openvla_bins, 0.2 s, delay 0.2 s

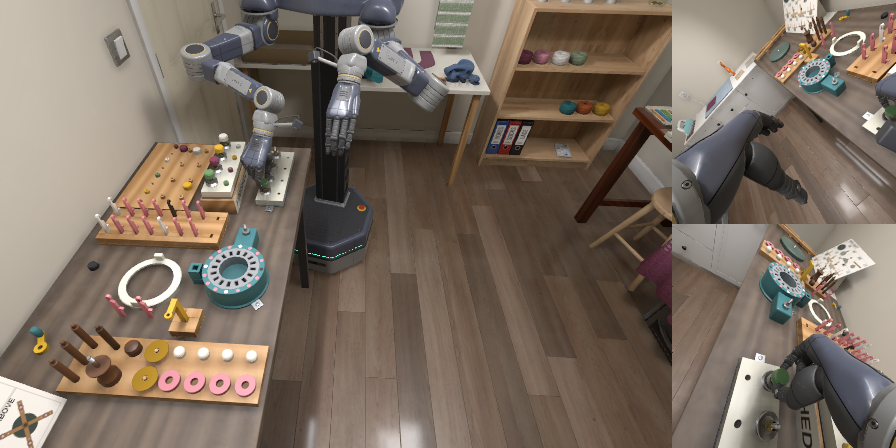R -221 -131 1104, -1 70 72, -36 67 -65, 11, tips 15 29 124, 15 66 125, 7 45 63, -10 43 56, -22 42 51. L 2 -230 959, -1 69 72, 27 -69 67, 96, tips 15 12 123, 21 -106 124, 4 -106 125, -13 -107 122, -28 -104 102. Base. Camera 1629, 1 -69 -72

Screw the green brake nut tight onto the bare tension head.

124 121 130 152 131 119 25 127 119 130 127 136 131 128 128 128 128 128 128 128 128 128 128 128 128 128 128 128 255 128 128 128 128 128 128 128 128 128 128 128 128 128 128 128 128 128 128
